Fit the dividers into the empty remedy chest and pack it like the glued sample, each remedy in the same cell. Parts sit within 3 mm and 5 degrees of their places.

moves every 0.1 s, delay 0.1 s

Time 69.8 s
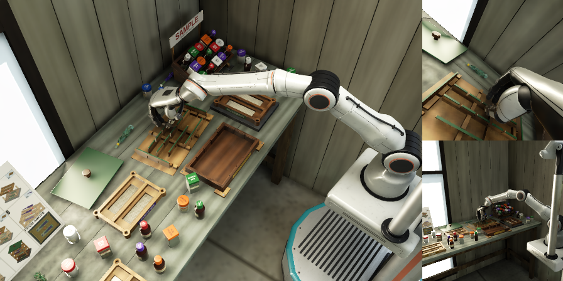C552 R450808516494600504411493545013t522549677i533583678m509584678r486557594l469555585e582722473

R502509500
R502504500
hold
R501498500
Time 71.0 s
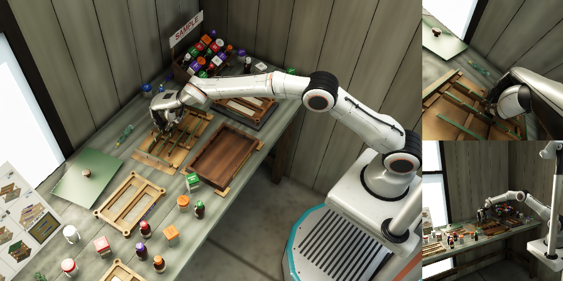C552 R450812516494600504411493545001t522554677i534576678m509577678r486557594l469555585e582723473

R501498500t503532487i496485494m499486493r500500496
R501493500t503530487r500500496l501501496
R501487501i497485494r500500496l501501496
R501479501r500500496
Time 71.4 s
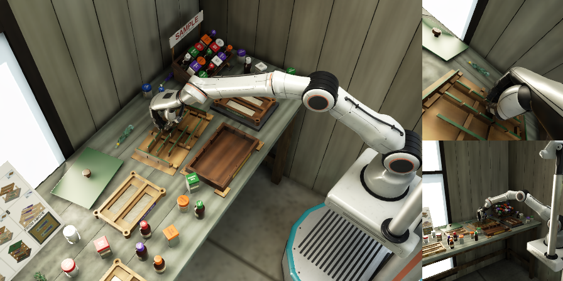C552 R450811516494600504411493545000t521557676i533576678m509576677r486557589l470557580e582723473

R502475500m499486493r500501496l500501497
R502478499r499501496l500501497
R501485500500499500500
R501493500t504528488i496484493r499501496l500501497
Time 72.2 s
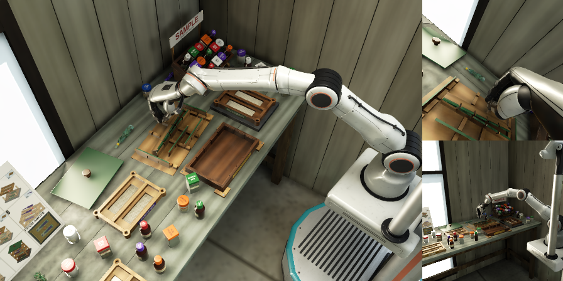C552 R450801516494600504411493545000t522563674i533573677m509573676r486559580l469559573e583720473

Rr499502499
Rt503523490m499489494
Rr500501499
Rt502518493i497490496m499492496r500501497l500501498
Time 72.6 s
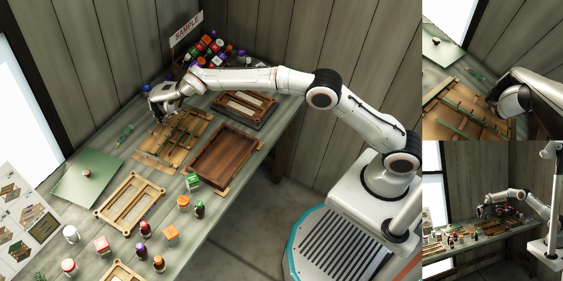C552 R450801516494600504411493545000t522563674i534573677m509573676r485561580l469559572e583720473

Rt501510496i498494498m499496498l500501497
Rt500503499i499497499m500499500r500501497
Rt500499500i500499500m500501501r500501498l500501499
R506498497t499496500i500502500m500504501r500499502l500499502
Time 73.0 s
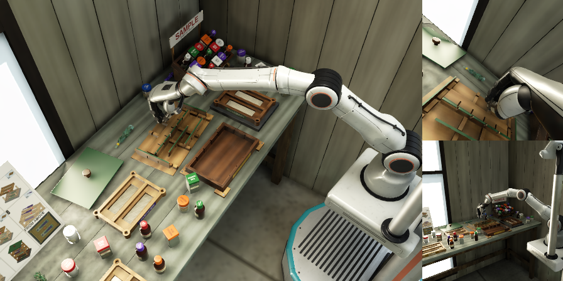C552 R450801516494600504411493545000t521562674i534574678m508573677r486562576l468560569e583720473

R513499494t499490501i501508501m500508501r500497507l502496510
R519502491t499488501i501512501m500510501r500495517l502495512
R521506490500501500500t500490502i500508501l501498507
R515510493l500500502
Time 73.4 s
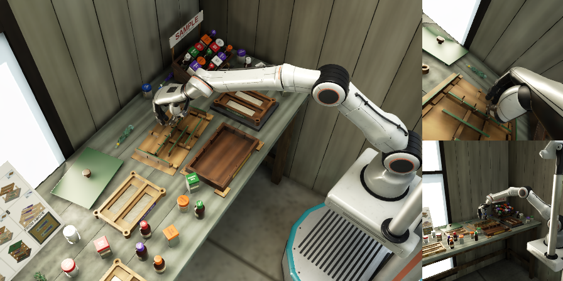C552 R456802513493600504411492545010t520551675i535584679m508583678r486557589l469556580e587715471

R507510498t500499501i499500499l501500502
R503506500i500499499m501500500
Rt501501500i500499499
R501498500l500500502
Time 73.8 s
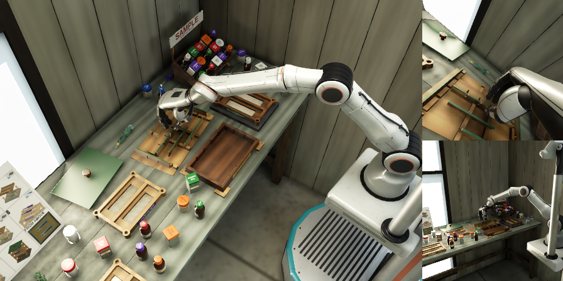C552 R458806512494600504411493545014t521549677i534584678m509584678r486557594l470556582e589712470

Rl500500502
R501500500
R501502500
R501505500
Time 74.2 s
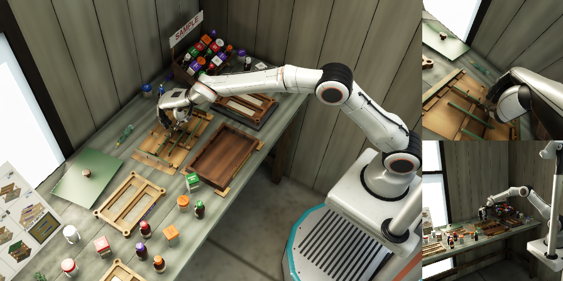C552 R458806512494600504411493545014t521549677i534584678m509584678r486557594l469556584e589712470

R501510500
R502513500
R502511500
R501506501
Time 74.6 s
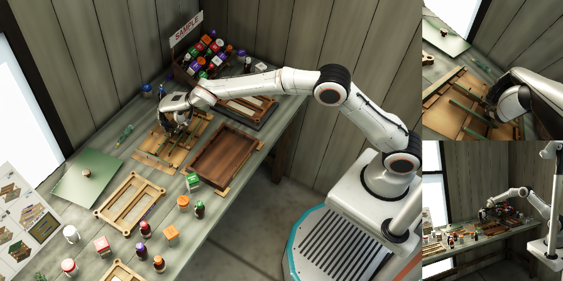C552 R458811512494600504411493545014t521549677i534584678m509584678r486557594l469556584e588714470

R501502501
hold
hold
Rt500503500i500498500m500496500
Rt500505500i500496500m500495500
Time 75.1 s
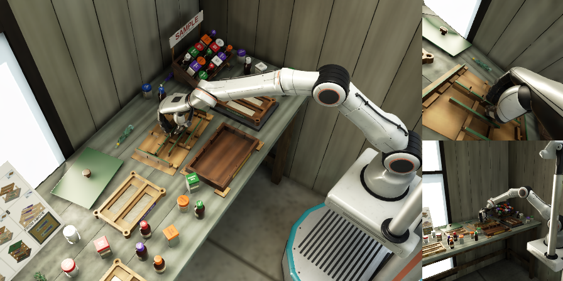C552 R458812512494600504411493545013t521549677i534583678m509584678r486557594l469556584e587714471

Rm500494500
Rt500504500i500496500m500494500
Rt500504500i500496500m500494500
Rt500499500i500496500
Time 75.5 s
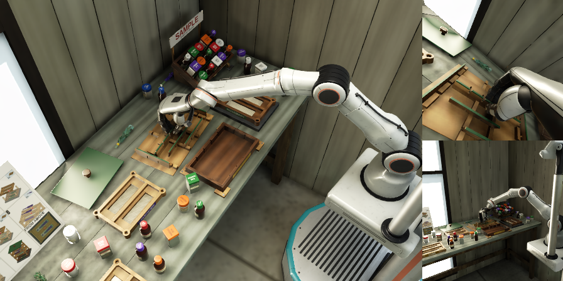C552 R458812512494600504411493545003t522553677i534579678m509577679r486557594l469556584e587714471

Ri500495500m500500499
Rt500509497i499498499m499495497
Rt502522493i498494497m499491496r500501497l501500497
Rt503532488i497489495m499485493r500500496l501501496
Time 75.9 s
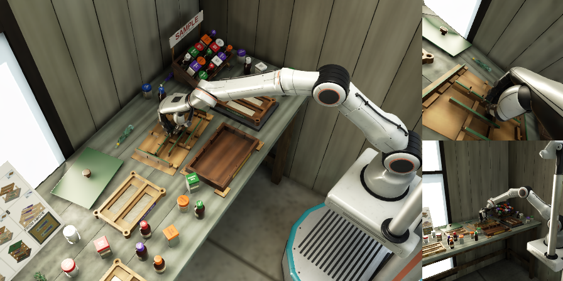C552 R458812512494600504411493545000t521554677i534575678m509575678r486557594l469556584e587714471

R501497500t504532487i497487494m499484492r500500496
R501493500r500500496l501501496
R501487500m497484491r500500496
R501479500r500501496l500501497
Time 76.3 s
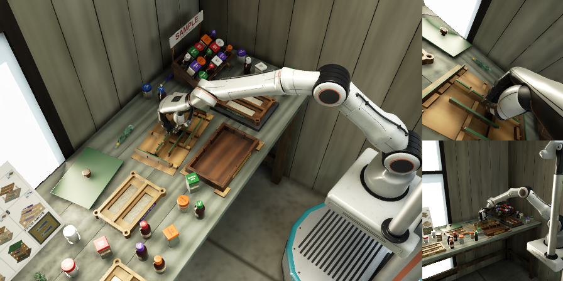C552 R458811512494600504411493545000t522556676i534575677m510575678r486557588l470557579e587714471

R501474500r500501496l500501497
R501478500
R501485500r500501496l500501497
hold
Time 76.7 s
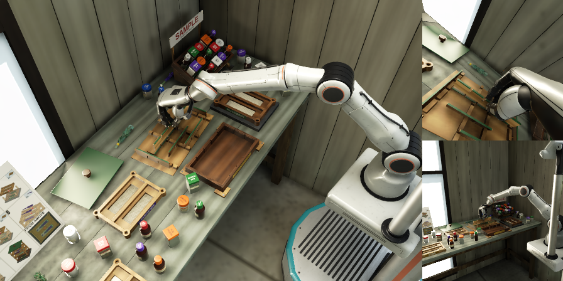C552 R458802512494600504411493545000t521556676i534576677m507574678r486558584l470558575e590711470

hold
R502499500r499502498l500501498
hold
R502497500
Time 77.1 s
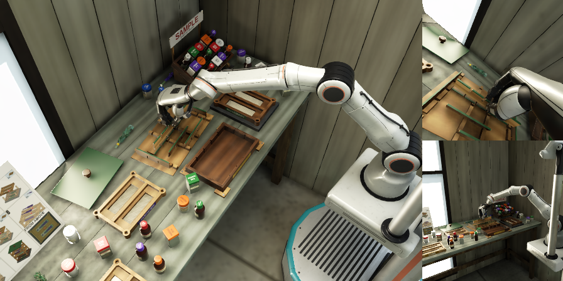C552 R458801512494600504411493545000t521556676i534576677m507574678r486559580l469560573e590711470

R502493500r500502499
R503485499
R509475495499500499500
R518470490499501498500
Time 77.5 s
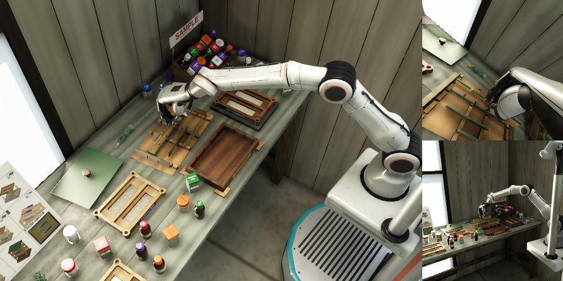C552 R459797512494600504411493545000t521556676i534576677m507574678r486561579l469560572e591710470

R530476483498501496500
R539487478497502494500t503531487
R544494475497502493500
R545498474496502492500
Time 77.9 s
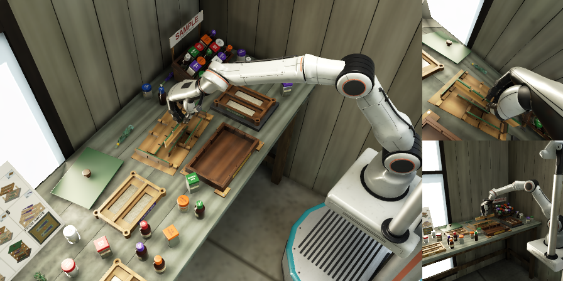C552 R473788504500600501412499548000t521556676i534576677m507575678r486561579l469560572e600700465

R546499474496502492500
R546500474496502492500
R546500473496502492500
R544502475496502492500
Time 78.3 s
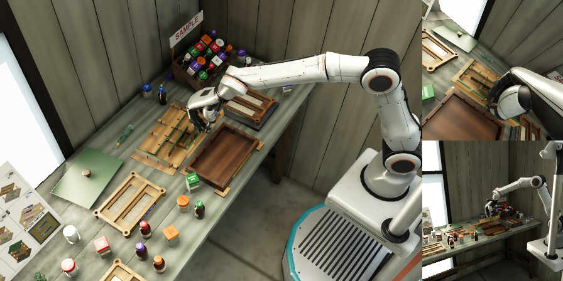C552 R493788492509600495414510551000t521556676i534576677m507574678r486561579l469560572e614691460

R540509478496501493500
R532517482497501494500
R521523488
R512525493498500497500
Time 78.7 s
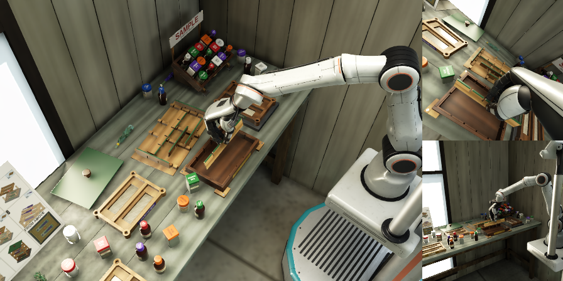C552 R509794483516598491417519552000t521556676i534576677m507574678r486561579l469560572e623686457

R507521497t502530487i496486494m500484491
R503514500
R502506500
hold
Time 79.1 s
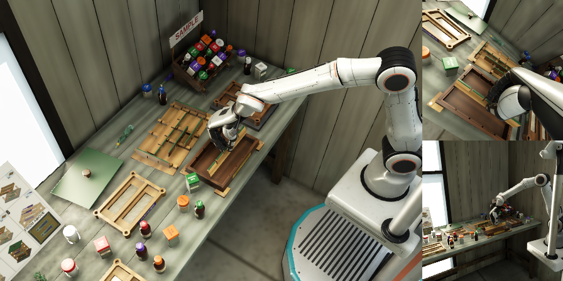C552 R511802481518598490417521551000t521556676i533576677m507574677r486561579l469560572e621687457

hold
hold
R501500500
R501502500500499501500
R501505500500499502500
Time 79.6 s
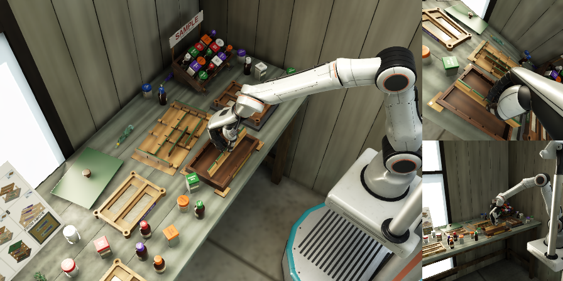C552 R511803481518598490417521551000t521556676i532576677m507574677r486561579l469560572e621687457

R501505500
R502505500499500501500
hold
R502500501
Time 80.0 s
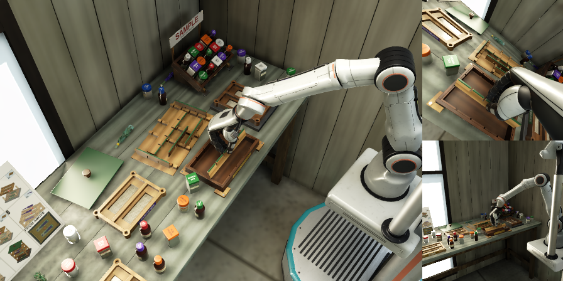C552 R511805481517598489416520551000t520556676i532576677m507574677r486561579l469560572e621687457

R503500502
hold
R501499500t501530488
R500499500
R499499500
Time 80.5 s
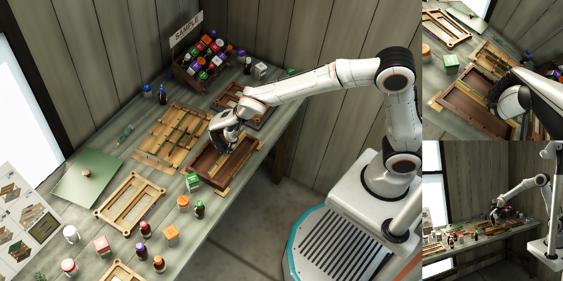C552 R511805481516598489416520550000t520556676i532576677m507574677r486561579l469560572e621687457

R499499501
R499499501
R500500501501500501500
R502500500504500505500
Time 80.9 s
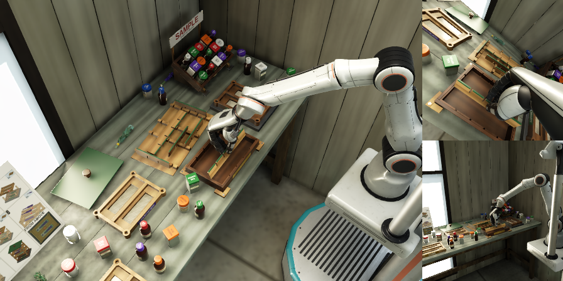C552 R510805482517598489416520550000t520556676i532576677m507574677r486561579l469560572e620688457

R505499498506500509500
R508499497507500511500
R508500497508500511500
R508501496508500511500
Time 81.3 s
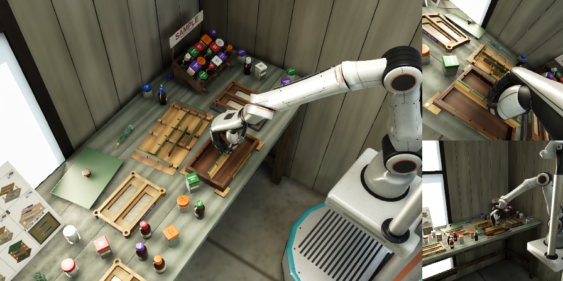C552 R511805481506600496415507552000t520556676i532576677m507574677r486561579l469560572e626685455

R507501496506500510500
R505501497504500507500
hold
hold
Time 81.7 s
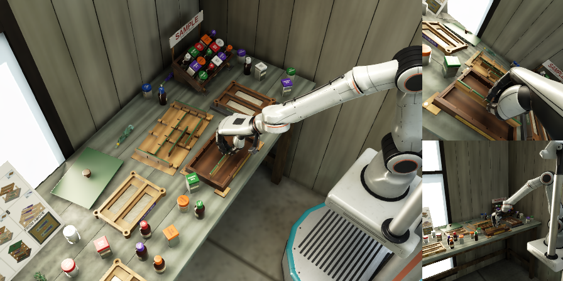C552 R513806480492600505415490551000t520556676i532576677m507574677r486561579l469560572e632684453

hold
hold
R501501500
R502503500
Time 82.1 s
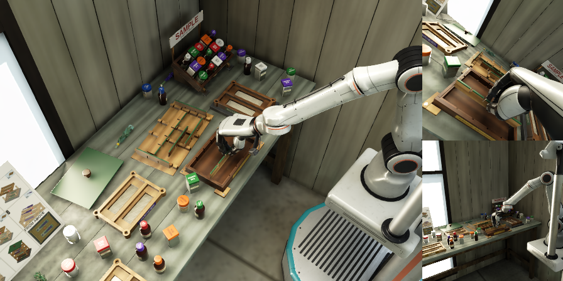C552 R513806480492600505415490551000t520556676i532576677m507574677r486561579l469560572e632684453

R502505500
R501505500
R501504501
R501504501
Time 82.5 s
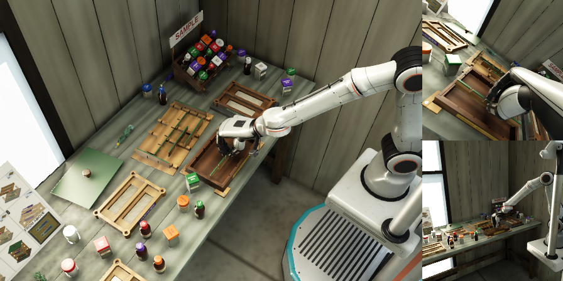C552 R513808480492600505415490551000t520556676i532576677m507574677r486561579l469560572e630684453

R501504500
R501504500t500530487m501483491
R501504501
R501504501
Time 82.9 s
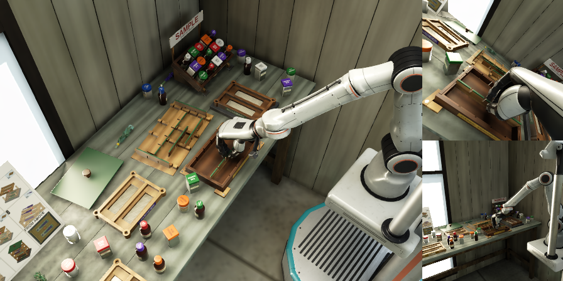C552 R513810480492600505415490551000t520556676i532576677m508574677r486561579l469560572e629684453

R501504500i498487495m496486493
R501504500
hold
R501499501t501530488m497485492
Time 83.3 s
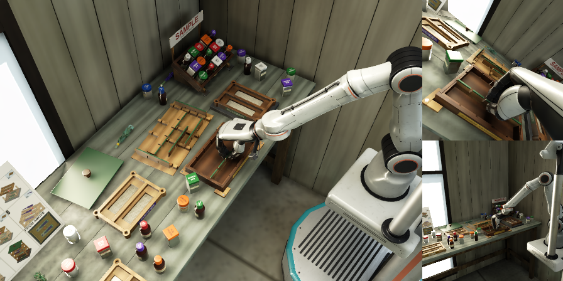C552 R513812480491599505415490551000t520556676i533575677m510574678r486561579l469560572e628685454

hold
hold
Rm499483491
hold
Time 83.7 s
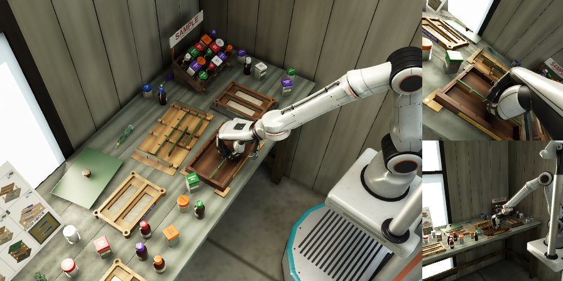C552 R513812480492600505415490551000t519556676i533575677m508575678r486561579l469560572e628685454

hold
Rt502528489i497488495
Rt501513496i499495498m501493497
Rt500499500i500501500m501500500
Rm500501500
Rt500499500i500502500m499502500
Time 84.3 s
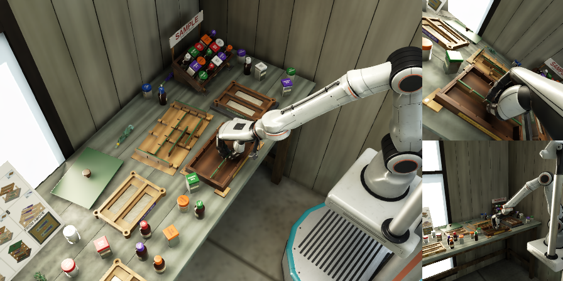C552 R513811480492600505415490551000t519555677i533576677m506575678r486561579l469560572e628685454

Rt500499500i500502500m499502500
Rt500497500i500504500m500504500
Rt501495500i500505501m501506500r500497504l501498505
Rt502497500m502505500r500498505l500498504
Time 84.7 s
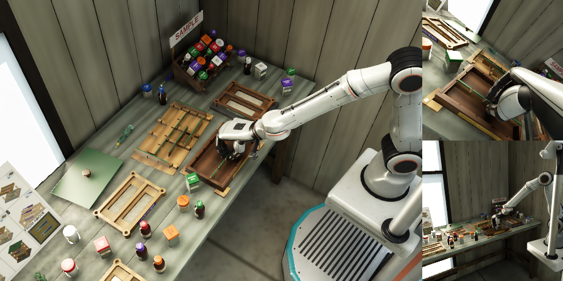C552 R513812480492600505415490551005t519552677i533579677m505578678r486561579l469560572e628685454

Rm503504500r500497509l501497508
Rr500500506l500499505
R501495500r500499504l500501504
R502488500i501501500r500500503l500500502
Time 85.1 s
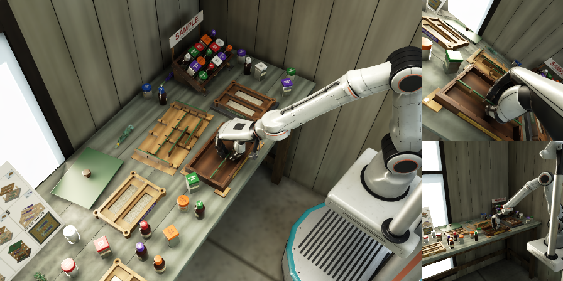C552 R513812480492600505415490551013t521549677i533583678m508583678r486558588l469557580e628685454

R502477500r500500503l501500502
R501468500r500500503
R500462500r500500503l501499502
R501460500r500499502
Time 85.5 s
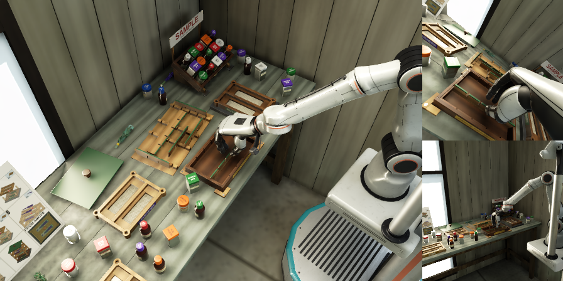C552 R513803480491599506415490551013t521549677i534584678m509584678r486558592l469557582e634683453

R501467500
R501477500l500499501
R501488501
hold
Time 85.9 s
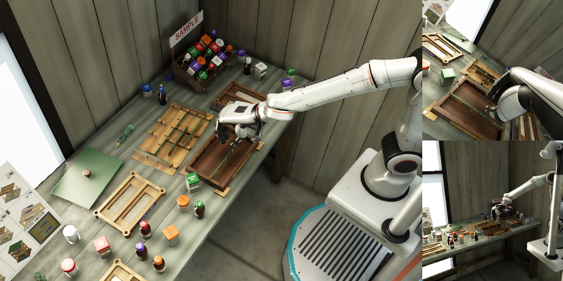C552 R513789480491599506415490551013t521549677i534584678m509584678r486557594l470556584e641682452

hold
hold
R501499500
B500501500
B501507502
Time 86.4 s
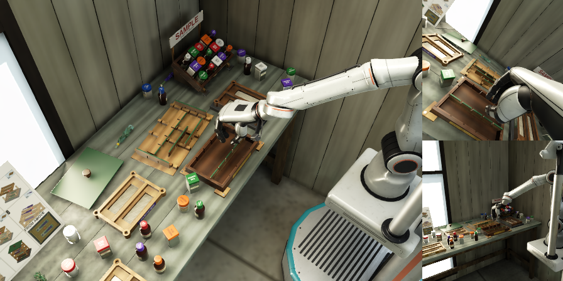C552 R513788480492599506415490551013t521549677i534584678m509584678r486557594l469555584e642682452

B502517505
B503528507
B504537509
B505545512
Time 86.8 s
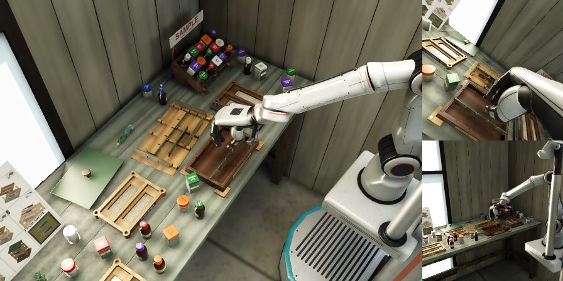C552 R507787474491599505414490550013t521549677i534584678m509584678r486557594l469555584e636682447

B506553514
B507558515
B507563516
B507565517
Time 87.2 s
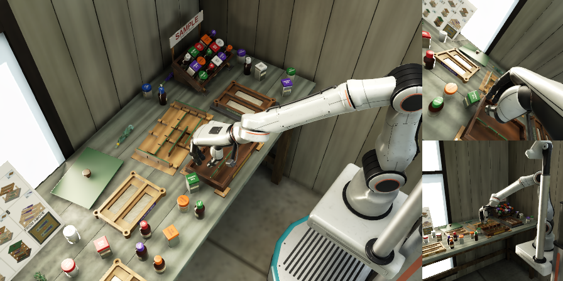C552 R489788452491599505412490547013t521549677i534584678m509584678r486557594l469555584e619682431

B507566517
B507565517
B506562516
B506558515
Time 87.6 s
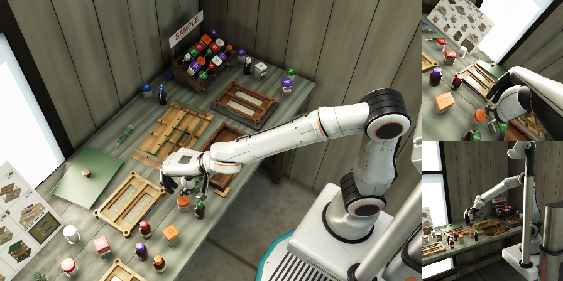C552 R467788423491599505410490542013t521549677i534584678m509584678r486557594l469555584e598682409

B506551513
R501499501 B505543511
B504535509
B503525507
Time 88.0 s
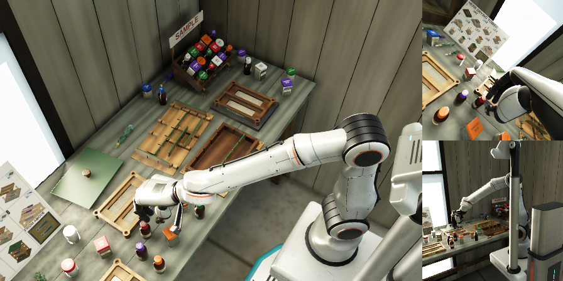C552 R450788400491600505408490538013t521549677i534584678m509584678r486557594l469555584e582682391

B502514504
hold
hold
hold
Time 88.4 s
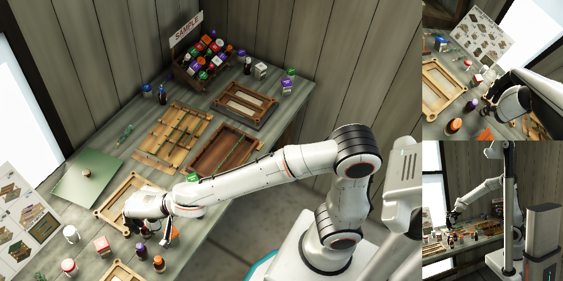C552 R445788392491600505408490537013t521549677i534584678m509584678r486557594l469555584e577682385

hold
R501500507i500501500m500501500
R502499516t500494500i500506500m500506500
R503499530499501500500t500488500i500512500m500512500
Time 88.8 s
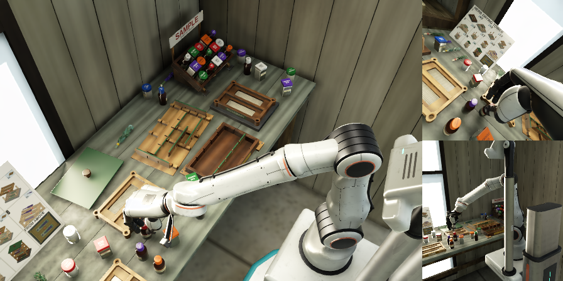C552 R445788393491599504408490537013t521549677i534584678m509584678r486557594l469555584e577682385

R503500542499502499500t500485500i500514500m500514500
R504501551
R504501554500501499500
R505500556500502499500
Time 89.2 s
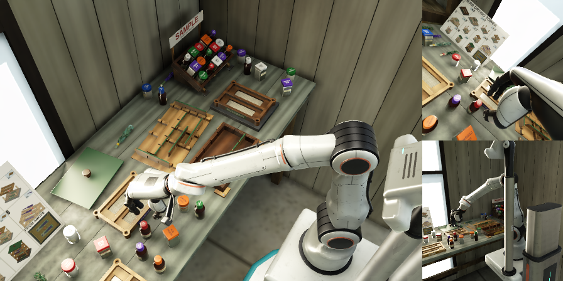C552 R446788410492600503408492539042t521535677i534598678m509598678r486557594l469555584e576682387

R504500555
R504500556501501499500
R505500556501502499500
R505500557500502499500
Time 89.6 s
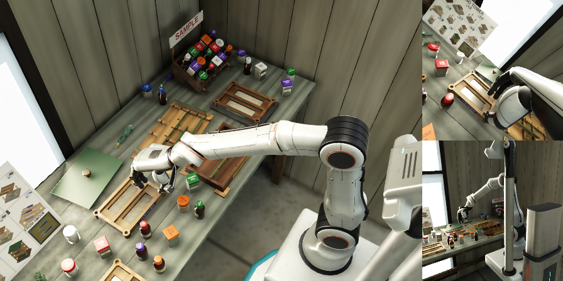C552 R448789435494600502409494540045t521533677i534599678m509599678r486557594l469555584e572683392

R505500556
R504501555501502499500
R504501555501502499500
R504501556500502499500
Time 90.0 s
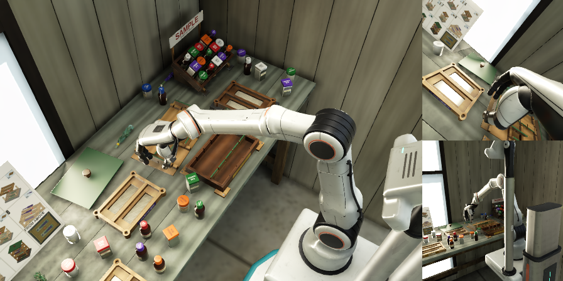C552 R450789459496600502410496543045t521533677i534599678m509599678r486557594l469555584e565685400

R505500556
R505500555501501500500
R505500555501502499500
R504501554
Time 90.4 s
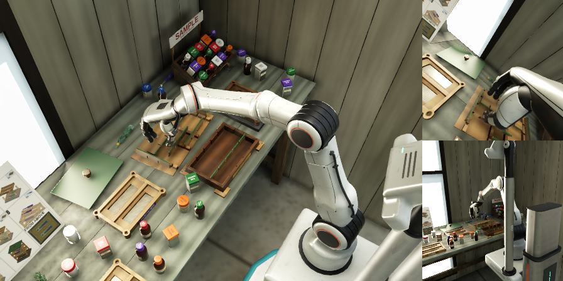C552 R451790485498600501410498544045t521533677i534599678m509599678r486557594l469555584e559690411

R503503552501502500500
R503511546500502500500
R503520538
R502527525501501500500
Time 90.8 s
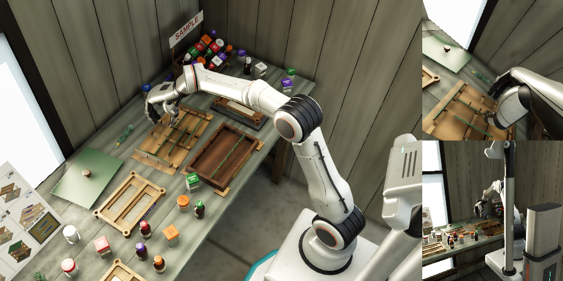C552 R453793508500600500411500546045t521533677i534599678m509599678r486557594l469555584e553699425

R502529513
R501524504
R501517500
R500508499
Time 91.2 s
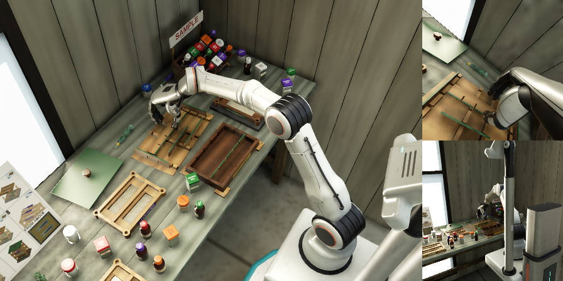C552 R453805515501600500412501547045t521533677i534599678m509599678r486557594l469555584e549705431

hold
hold
hold
hold
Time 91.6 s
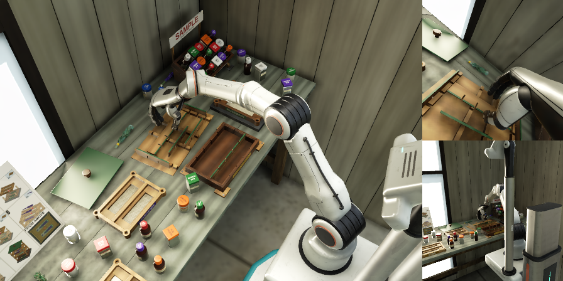C552 R453807515500600500412500547045t521533677i534599678m509599678r486557594l469555584e549705431

hold
R500500498
hold
hold
hold
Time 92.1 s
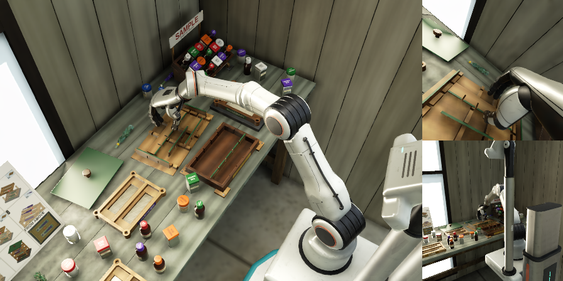C552 R453807515500600500412500547045t521533677i534599678m509599678r486557594l469555584e549705431

R502503500
R502508500501500501500
R502513500501500502500
R502515500
R502514499501500501500
